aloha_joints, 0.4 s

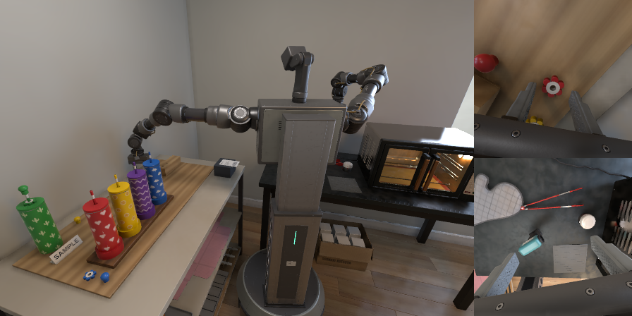R joints 126 38 -130 87 -76 28 133, 564 -386 1114, 0 0 -100, 0 -100 0, 110. L joints -46 99 -16 51 -37 40 82, 208 860 883, 0 0 -100, -14 99 0, 51. Torso joints 773. Base. Camera -942 248 1532, 90 2 -43, 3 -100 0
[-0.807, 1.731, -0.282, 0.884, -0.642, 0.698, 1.436, 0.46, 2.196, 0.657, -2.266, 1.514, -1.320, 0.497, 2.319, 1.00, 0.773, 0.000, 0.000, 0.000]

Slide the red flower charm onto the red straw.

[-1.034, 1.732, -0.156, 0.875, -0.506, 0.714, 1.534, 0.46, 2.196, 0.657, -2.266, 1.513, -1.320, 0.497, 2.319, 1.00, 0.774, 0.000, 0.000, 0.000]
